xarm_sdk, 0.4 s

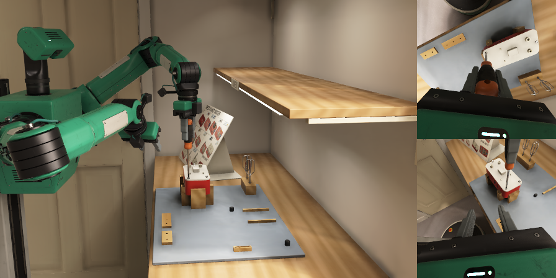R 419 -97 252, 20 74 -64, 96 -27 -1, 46. L 534 20 262, 0 1 -100, 48 88 1, 32. Base. Camera 595 -1499 577, 0 98 -21, 100 -1 -1
right.set_servo_cartesian([419.2, -96.6, 252.3, -179.4, -50.0, 73.7])
right.set_gripper_position(358)
left.set_servo_cartesian([534.2, 20.0, 262.2, 179.7, -0.3, 151.6])
left.set_gripper_position(251)
base.move(0.0, 0.0, 0.0)

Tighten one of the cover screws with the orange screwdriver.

right.set_servo_cartesian([419.3, -96.5, 252.4, -179.4, -50.0, 73.7])
left.set_servo_cartesian([534.9, 20.5, 257.4, 180.0, -0.6, 119.9])
left.set_gripper_position(176)
